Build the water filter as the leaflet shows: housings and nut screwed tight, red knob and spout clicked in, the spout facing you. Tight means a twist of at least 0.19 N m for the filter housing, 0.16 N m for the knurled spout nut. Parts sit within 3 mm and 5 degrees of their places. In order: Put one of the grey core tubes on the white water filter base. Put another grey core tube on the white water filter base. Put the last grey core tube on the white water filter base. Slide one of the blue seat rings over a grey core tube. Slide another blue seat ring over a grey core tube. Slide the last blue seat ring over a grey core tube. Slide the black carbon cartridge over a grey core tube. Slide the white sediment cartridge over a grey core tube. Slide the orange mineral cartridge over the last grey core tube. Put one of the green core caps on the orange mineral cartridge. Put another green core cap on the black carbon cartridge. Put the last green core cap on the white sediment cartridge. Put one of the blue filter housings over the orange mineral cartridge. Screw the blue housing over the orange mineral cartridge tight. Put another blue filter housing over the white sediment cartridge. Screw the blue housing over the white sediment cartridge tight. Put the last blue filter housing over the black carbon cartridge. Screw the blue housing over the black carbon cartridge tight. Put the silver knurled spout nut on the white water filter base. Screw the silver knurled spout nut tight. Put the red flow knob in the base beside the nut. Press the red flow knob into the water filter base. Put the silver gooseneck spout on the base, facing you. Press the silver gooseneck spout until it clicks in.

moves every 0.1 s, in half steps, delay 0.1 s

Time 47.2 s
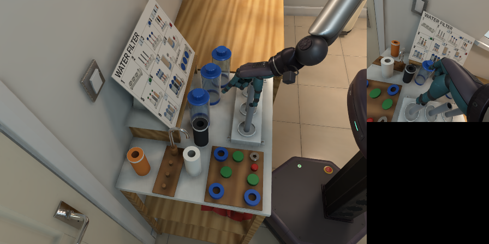C555 R530658381469594486414479547062t515494624i515597626m507544574r490540566l479539560e619564431

R477516489481586513500t500500499i500503499m500500501l500500501e353556477
R479516488481586513500t500507501i500499500m500500499l500500499e356556466
R481516487481584513500t500498499i500506498m500500501l500500501e367556456
R482516485483584512500i500505498e376560451
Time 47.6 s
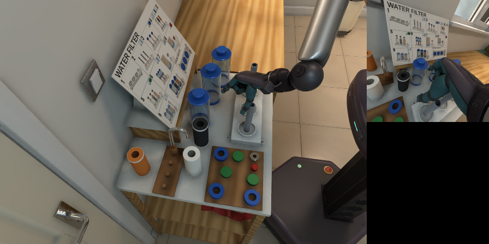C555 R525660380457590494449482584055t515498625i515592627m506544574r490540566l479539560e595574429

R480518479483582512500t500500499i500506498e387548439
R477526468487570511500i500505498e398522420
R472534454488556508500t500505500i500499498e407504402
R475540439490546508500t500509501i499500500m500500499l500500499e415496391
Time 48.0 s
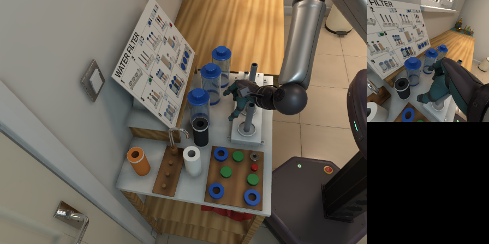C555 R522664377451587506495490599054t515499624i515593627m506544575r490540566l478539560e576582420

R481542430490542508500t500505500i500504498m500499500e424500390
R487546430492542507500t500501500i500498499e430514397
R491554435491538505500t500508500i501494500m500500499r500500499l501500499e439522404
R494572445493530504500t500501500i500503498m500501500r500500501l501500500e444544420
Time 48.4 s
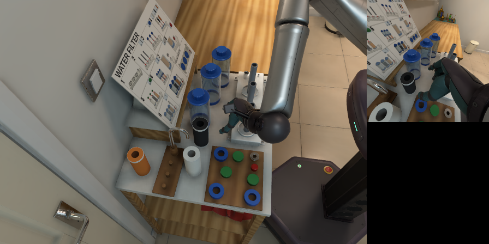C555 R518671367450585515522496597049t515505624i515594627m506543574r490540566l478539559e562583401

R497592453494520502500i500502499
R501608470496510501500i500500499m500500501r500500501
R499610485
R501594497i500496500
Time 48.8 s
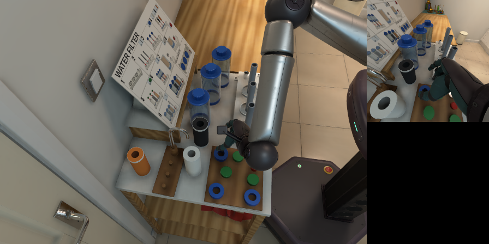C555 R517686358451585520536499593047t516507624i515593626m506544574r490540566l479539559e553592389

R503570501t500504500i500497500
R504542501t500515499i500486500m500500497r500500497l500501498
R503520501t500504500i500496500m500500499r500500499l500501500
Rt500495500i500502500l500500501
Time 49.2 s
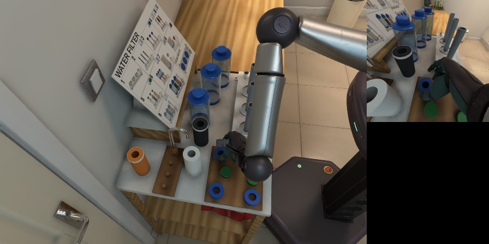C555 R516700358451585519536500593039t515511624i515586626m506544574r490540566l479539559e549601386

Rm500500501r500500501
Rm500500501r500500501
hold
hold
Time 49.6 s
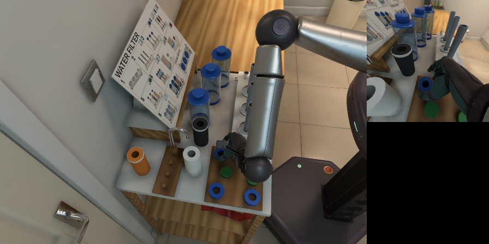C555 R516700357451585519536500593045t515506624i515588626m506544574r490540566l479539560e549602386

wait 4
R503498503
hold
hold
hold
R503518503t500501500i500501500
R503536503t500506500i500496500m500500499r500500499l500500499
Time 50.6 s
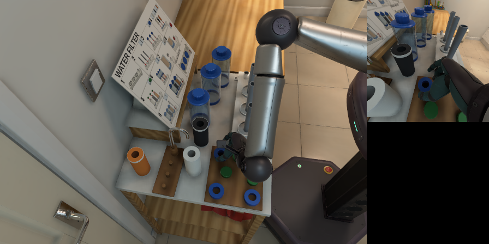C555 R517700358451585519536500593045t515506624i515588626m506544574r490540566l479539560e549602386

R503550503t500503500i500497500m500500501r499500500e492542494
R501548504t500505500i500497500m500500501
R503532503t500504500i500496500r500500501
hold
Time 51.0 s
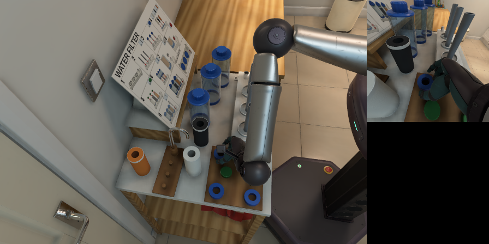C555 R517708358451585519536500593039t515511624i515585626m506544575r490540566l479539559e548607385

R503504501t500503500i500496500m500500499
Rt500503500i500496500l500500501
Rt500503500i500495500
Rt500503500i500495500
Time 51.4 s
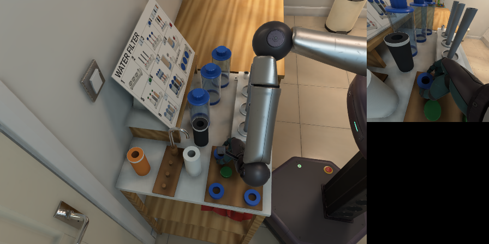C555 R517710358451585519536500593032t515515624i515580626m506544574r490540566l479539559e548609385

Rt500504500i500495500
Ri500496499r500500499
Rt501512498i501488498m500500498r500500497l501500498
Rt501520496i502481496m500500497
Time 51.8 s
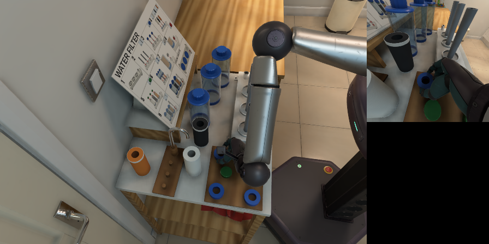C555 R517710358451585519536500593030t515516625i515577626m506544574r490540566l478539560e548609385

Rt501522496i502479496m500500497r500500497l501500497
R503494501t501522496i502477495m500500497r500500497l501500497
R503474501m500500497r500500497
R503448501m500500497r500500497l500500498
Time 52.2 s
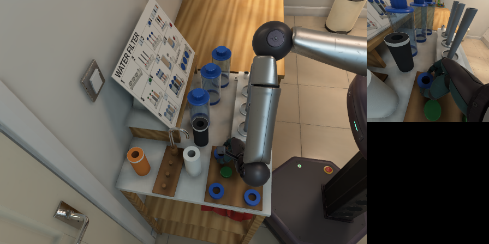C555 R517709358451585519536500593027t515518624i515576625m506544570r490540562l479539556e548609385

R501414502t502522495m500500497r500500497l500500498
R501388504
R503372514m500500497r500501497l500501498e532412534
R505370528e542408545
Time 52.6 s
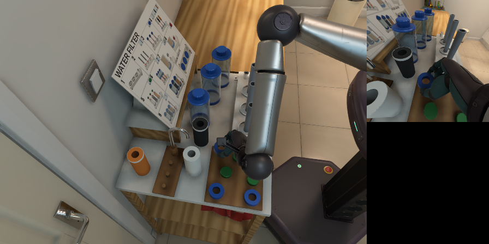C555 R517695358451585519536500593027t515518624i515576625m506544567r490540559l479539554e550600387

R508380554499498498500m500500497l500501498e556410561
R507394580499494496500e571410573
R509420604498490494500m500501498r499501499l500501498e583418586
R511440621497488492500e591430590
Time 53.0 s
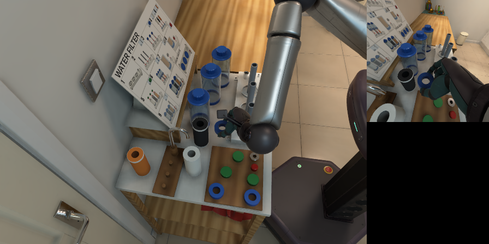C555 R517675368452586518534500594027t515518624i515576625m506544564r490541557l479540552e559584396

R518460631499486490500e597440588
R525468633499486490500r500502499l500501500e605446581
R539474630499488492500e611448573
R550474627499488492500e620448563
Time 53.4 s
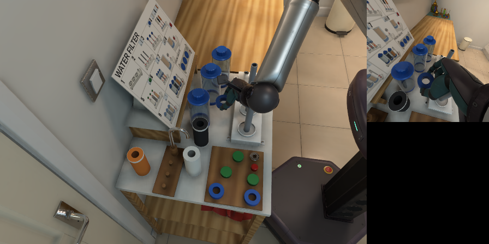C555 R520668389455589513527500596028t515518624i515576625m506545563r490542556l478542551e575572412

R565474620499488492500e627446553
R576474614499486490500e636446541
R585474604497488491500
R592476598497488492500
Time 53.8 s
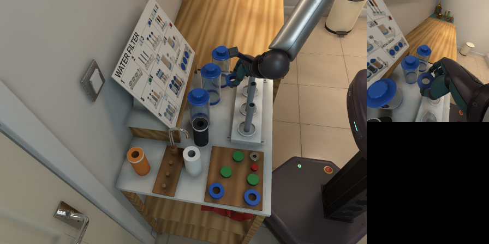C555 R531664410459591509519499598028t515518624i515576625m506545563r490543556l478542551e597563421

R593478589497488492500
R586482581499488492500e623458489
R566498560
R543514541
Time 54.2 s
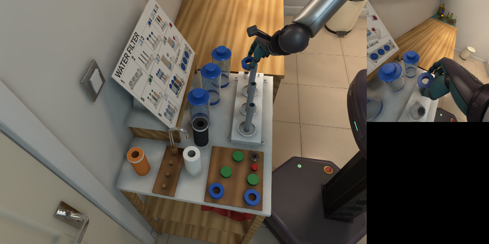C555 R546661425463593505512500599028t515518624i515576625m506545563r490543556l478542551e620554422

R521518518499498498500
R509512508
hold
hold
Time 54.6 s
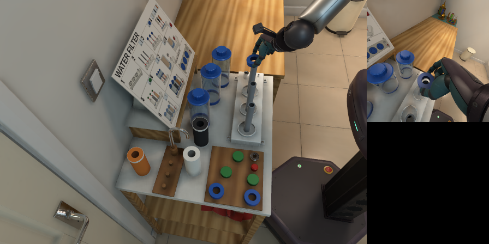C555 R550663429464593504511500599028t515518624i515576625m506545563r490543556l478542551e626554423

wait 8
R501500497
hold
hold
hold
hold
R501502497
R501508497501500502500
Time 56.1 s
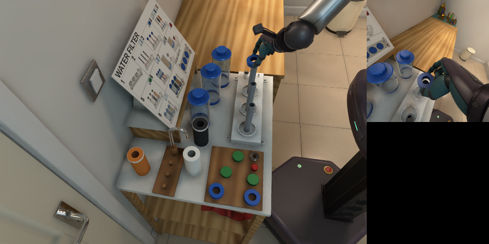C555 R550663429464593504511500599028t515518624i515576625m506545563r490543556l478542551e626554423

R501512497
R501512497
R504508499
R506504498
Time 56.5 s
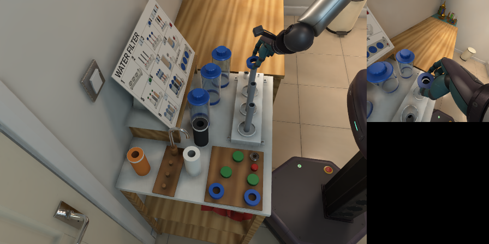C555 R550665428464593504511500599028t515518624i515576625m506545563r490543556l478542551e625556424

R508500497
R508500497
R508500499501500502500
R508502499501500508500
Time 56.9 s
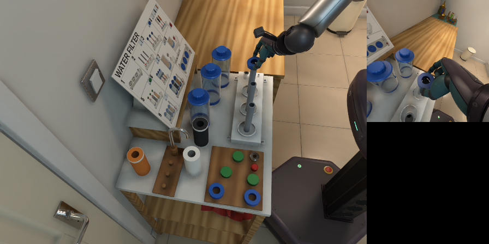C555 R551666428464593504511500599028t515518624i515576625m506545563r490543556l478542551e625556424

R508506499503500514500
R508508497502500518500
R508508497502500518500
R504504499501500515500
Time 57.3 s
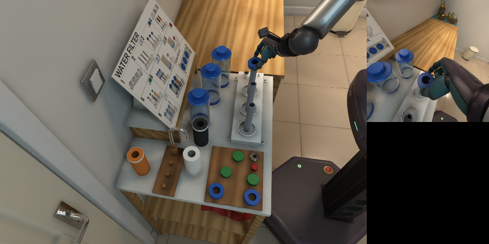C555 R552666428458591505511500599028t515518624i515576625m506545563r490543556l478542551e626557426

hold
hold
hold
R502504499502500506500
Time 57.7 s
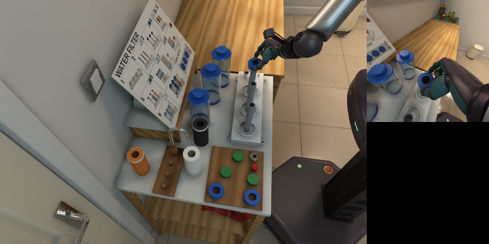C555 R552667428452588505511500599028t515518624i515576625m506545563r490543556l478542551e627559428

R502508499501500510500
R502514499502500512500
R502520499501500510500
R503536497e487548536
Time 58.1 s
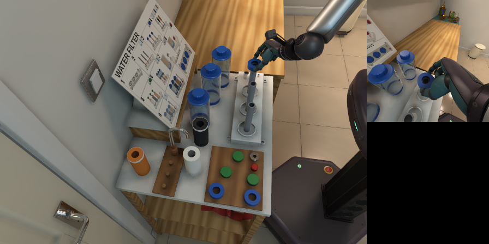C555 R552668428449586505511500599028t515518624i515576625m506545563r490543556l478542551e628561430

R501552497e478560543
R501570497e468576549
R500582500e461586547
R502590499e458594545
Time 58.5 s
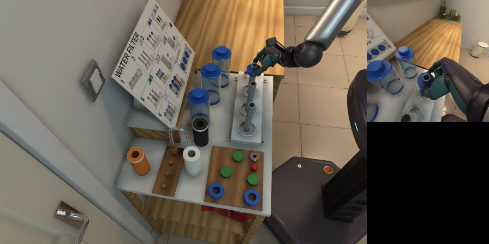C555 R552676428446584506511500599028t515518624i515576625m506545563r490543556l478542551e624571436

R502592499e461596540
R501590497e463592533
R501584497e468586525
R501570497
